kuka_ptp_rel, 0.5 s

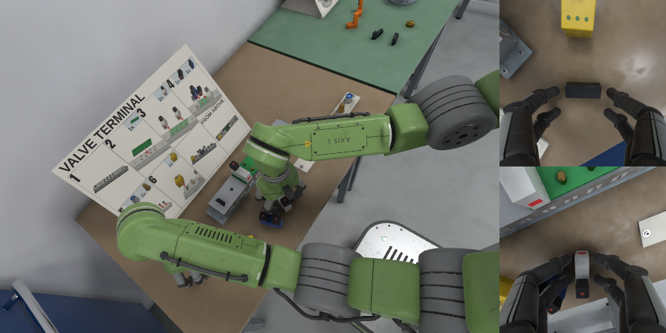R joints -44 3 62 33 138 122 -68, 430 140 25, 0 0 -100, -34 -94 0, 32, tips 18 -24 147, 18 24 146, -18 24 146, -18 -24 146. L joints 24 5 43 59 129 136 64, 512 385 25, 0 0 -100, -75 66 0, 70, tips 18 43 147, 18 -43 146, -18 -43 146, -18 43 147. Torso joints 739. Base. Camera 228 330 699, 42 -28 -86, -77 -61 -18

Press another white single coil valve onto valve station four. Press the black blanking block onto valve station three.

R: PTP_REL {A1 0.09, A2 0.19, A3 -0.21, A4 -0.09, A5 0.09, A6 -0.14, A7 0.00}
R: GRIP(32.3)
L: PTP_REL {A1 0.02, A2 0.22, A3 -0.54, A4 -0.03, A5 0.43, A6 -0.61, A7 0.41}
L: GRIP(70.1)
